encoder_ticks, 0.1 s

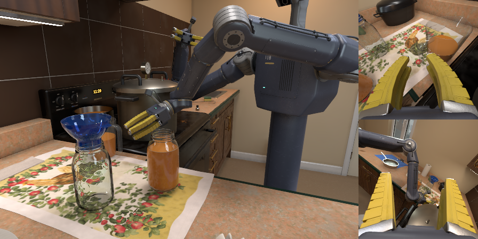R joints 36 47 34 136 -91 96 -40, 355 -293 462, 42 90 -7, 88 -39 29, 110. L joints 107 -17 -135 90 -164 85 110, 690 -160 111, 91 -2 -42, -2 -100 0, 39. Camera 926 625 374, -48 -84 -26, -87 49 0
2459,2580,2430,3600,1017,3136,1596,110,3261,1855,516,3075,180,3012,3297,39

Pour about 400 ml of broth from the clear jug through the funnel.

2459,2580,2430,3600,1017,3136,1596,110,3246,1858,513,3052,178,2997,3289,38
